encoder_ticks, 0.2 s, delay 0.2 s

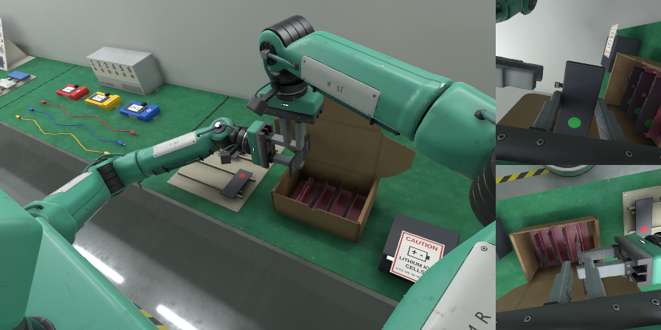R joints 109 13 -90 87 -72 95 -112, 564 32 1033, 0 0 -100, -11 99 0, 18. L joints 52 43 -54 104 -43 37 -158, 590 40 967, 10 -100 0, -1 0 -100, 46. Torso joints 515. Base. Camera 159 -241 1449, 50 52 -69, 60 -78 -16
3287,2194,1025,3033,1229,3130,779,18,2637,2536,1431,3231,1559,2468,254,46,515,0,0,2048

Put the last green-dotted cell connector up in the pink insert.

3255,2204,1009,3074,1207,3098,808,18,2637,2536,1431,3231,1559,2469,254,43,515,0,0,2048
